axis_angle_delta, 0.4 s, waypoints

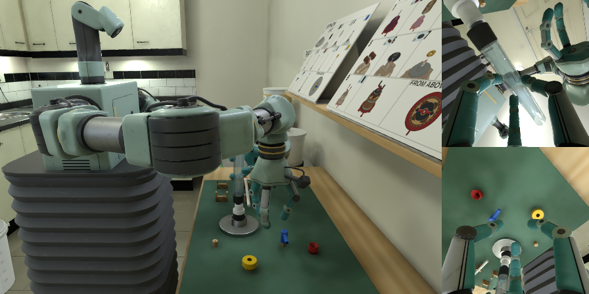R 497 -190 978, 1 0 -100, -99 -15 -1, 48, tips 0 -32 147, 28 16 147, -27 16 147. L 428 -38 1042, -59 -81 0, 81 -59 0, 39, tips 0 21 149, 25 -18 148, -25 -18 147. Base. Camera 407 -809 1324, -4 96 -27, 100 3 -2

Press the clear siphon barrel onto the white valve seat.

right position: 7.8 3.3 -3.9; rotation: 0.03 -0.58 -0.81 8.3; gripper: 4.8; thumb: 0.0 0.0 0.0; index: 0.0 0.0 0.0; middle: 0.1 0.0 0.0
left position: 0.0 0.1 -2.2; gripper: 2.5; thumb: 0.0 -0.4 -0.3; index: -0.1 0.5 -0.1; middle: 0.1 0.5 -0.1
base: 0.0 0.0 0.0
